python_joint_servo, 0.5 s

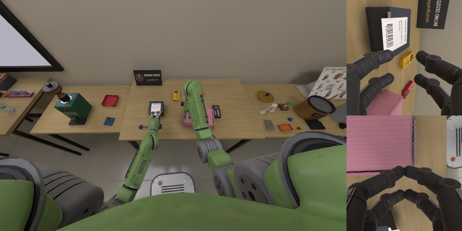R joints -7 4 34 76 117 152 -43, 517 -142 957, 0 0 -100, -98 22 0, 0, tips 18 -6 146, 18 7 146, -18 7 146, -18 -6 145. L joints -25 -18 3 113 139 47 20, 527 74 954, 89 -8 -45, 45 -4 89, 29, tips 18 22 147, 18 -22 146, -18 -22 147, -18 23 146. Torso joints 808. Base. Camera 102 -6 1640, 52 -5 -85, -9 -100 0
right.servo_j([-0.128, 0.075, 0.593, 1.327, 2.040, 2.645, -0.750])
right.gripper.move(0.000)
right.move_thumb(0.018, -0.006, 0.146)
right.move_index(0.018, 0.007, 0.146)
right.move_middle(-0.018, 0.007, 0.146)
right.move_ring(-0.018, -0.006, 0.145)
left.servo_j([-0.439, -0.317, 0.049, 1.977, 2.428, 0.812, 0.349])
left.gripper.move(0.029)
left.move_thumb(0.018, 0.022, 0.147)
left.move_index(0.018, -0.022, 0.146)
left.move_middle(-0.018, -0.022, 0.147)
left.move_ring(-0.018, 0.023, 0.146)
torso.move(0.808)
base.move(0.000, 0.000, 0.000)

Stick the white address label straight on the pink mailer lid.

right.servo_j([-0.128, 0.074, 0.593, 1.328, 2.040, 2.645, -0.751])
right.move_thumb(0.018, -0.004, 0.145)
right.move_index(0.018, 0.003, 0.144)
right.move_middle(-0.018, 0.003, 0.144)
right.move_ring(-0.018, -0.004, 0.144)
left.servo_j([-0.350, -0.244, -0.025, 1.792, 2.473, 0.574, 0.444])
left.move_index(0.018, -0.022, 0.147)
left.move_ring(-0.018, 0.022, 0.147)
